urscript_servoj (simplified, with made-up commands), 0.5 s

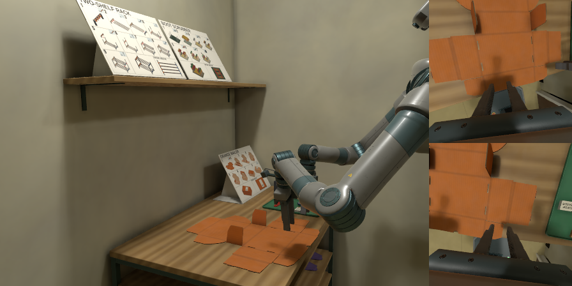R joints 36 30 -57 107 49 -96 65, 513 -127 902, 2 10 -99, -9 -99 -10, 36. L joints 33 32 -48 108 56 -94 49, 516 134 930, -1 -25 -97, -8 -97 25, 36. Torso joints 904. Base. Camera 188 1375 1412, 45 -88 -13, -89 -45 -2
right: servoj([0.6352, 0.5184, -0.9988, 1.8676, 0.8489, -1.6676, 1.1261])
right: rq_move(183)
left: servoj([0.5845, 0.5602, -0.8442, 1.8929, 0.9771, -1.6368, 0.8609])
left: rq_move(184)
set_torso([0.904])
set_base([0.000, 0.000, 0.0000])

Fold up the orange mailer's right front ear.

right: servoj([0.5713, 0.5329, -1.0223, 1.9090, 0.8017, -1.6427, 1.1538])
left: servoj([0.5734, 0.5689, -0.8469, 1.9160, 0.9766, -1.6458, 0.8747])
set_base([0.000, 0.000, -0.0001])
